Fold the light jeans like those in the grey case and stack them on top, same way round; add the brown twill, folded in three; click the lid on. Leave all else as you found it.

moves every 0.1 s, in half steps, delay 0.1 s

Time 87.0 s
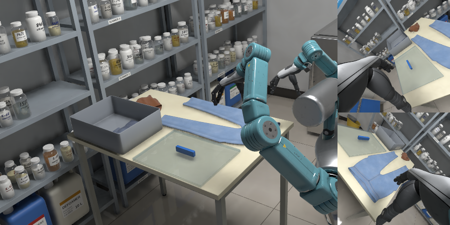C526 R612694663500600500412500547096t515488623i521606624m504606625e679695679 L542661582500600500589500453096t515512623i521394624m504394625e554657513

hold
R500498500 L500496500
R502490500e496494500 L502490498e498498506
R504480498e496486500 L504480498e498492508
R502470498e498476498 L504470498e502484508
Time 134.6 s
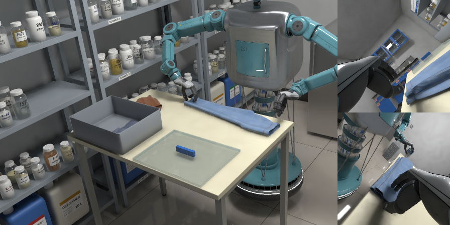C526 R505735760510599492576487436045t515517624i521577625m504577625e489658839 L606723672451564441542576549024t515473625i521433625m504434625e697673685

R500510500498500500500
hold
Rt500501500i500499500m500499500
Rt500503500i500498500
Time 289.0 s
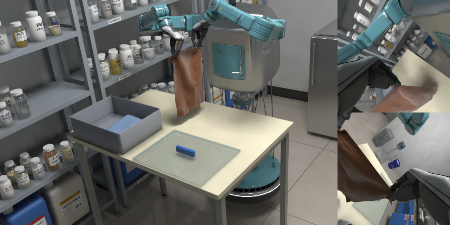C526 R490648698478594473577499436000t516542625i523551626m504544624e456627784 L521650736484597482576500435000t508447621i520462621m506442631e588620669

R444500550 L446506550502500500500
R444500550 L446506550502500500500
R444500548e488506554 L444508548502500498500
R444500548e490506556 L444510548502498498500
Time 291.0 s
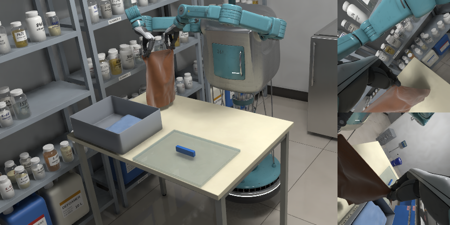C526 R457653726477594475576501435000t516542625i523551626m504544624e450635816 L488659764488598487576501435000t508447621i520462621m506442631e560609700

R524534480502502502500 L524534480
R528538476504502504500 L528538476500500498500e512520466
R528540474 L530538476
R530540474502500504500 L530538476
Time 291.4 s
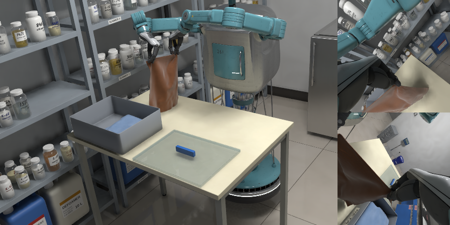C526 R461660722475594477575504434000t516542625i523551626m504544624e450637814 L493666760489598487576500435000t508447621i520462621m506442631e562611695

R530538474502502504500 L528538476
R530536474 L530538474e516524466
R530536472502502502500 L530538474e514540462
R530536472504500504500 L530536474
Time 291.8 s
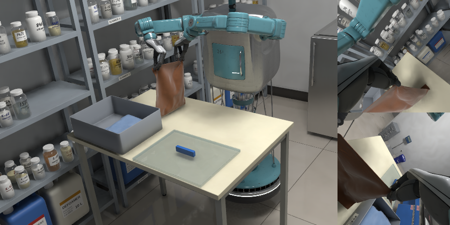C526 R468668717472594478574507434000t516542625i523551626m504544624e450639809 L500674755489598487576500435000t508447621i520462621m506442631e565615688

R532536472 L532536474
R532536472502502502500 L532536472
R532536472502502502500 L532536472
R532536472502502504500 L530534474
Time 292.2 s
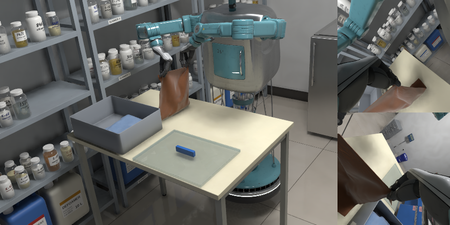C526 R474676711470594481574510433000t516542625i523551626m504544624e451641802 L506682749489598487576500435000t508447621i520462621m506442631e569621681

R532536472 L530534474
R532534472502502502500e506506466 L532534474
R530534472502502502500e508504464 L532536474
R530534472502500502500 L530536474
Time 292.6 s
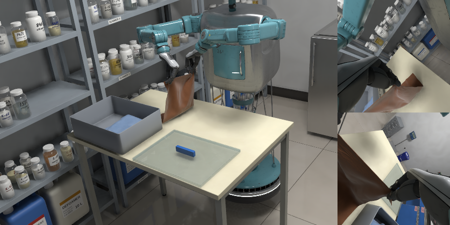C526 R481683706468593483573512432000t516542625i523551626m504544624e452643795 L513689744489598487576500435000t508447621i520462621m506442631e575626675

R532536472502500502500 L530534474
R532536472502502504500 L532534474
R532534472 L532534474
R532534472502502502500 L530534474e530518482
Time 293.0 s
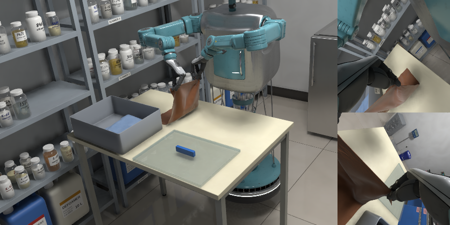C526 R488691700466593485572515432000t516542625i523551626m504544624e454646787 L520696738489598487576500435000t508447621i520462621m506442631e581631670

R532536472 L530534474e534518480
R532534472502500502500 L530534474e536524480
R532534472 L532534474e536524482
R532534472502500502500 L530534474e536520484
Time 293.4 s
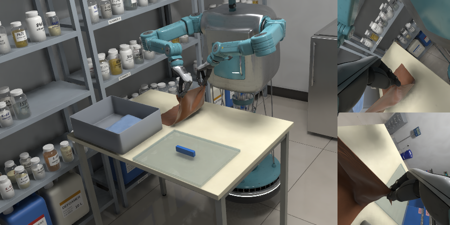C526 R495698694465593486571517432000t516542625i523551626m504544624e458649779 L526704733489598487576500435000t508447621i520462621m506442631e589636666

R528530476500502504500 L526530476e534518486
R524524478 L522524480e530516488
R520520484 L518520486e524512490
R514516486502500500500 L514516488e518508494
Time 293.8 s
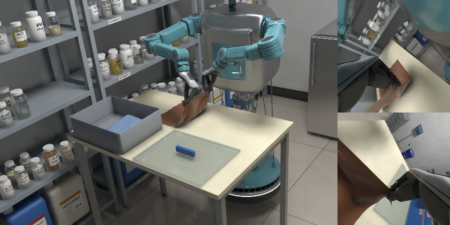C526 R501704689463592487570518431000t516542625i523551626m504544624e462652772 L531710728489598487576500435000t508447621i520462621m506442631e596640663

R510510492 L510512492
R506506494 L506506496
R502502498 L502502498
hold
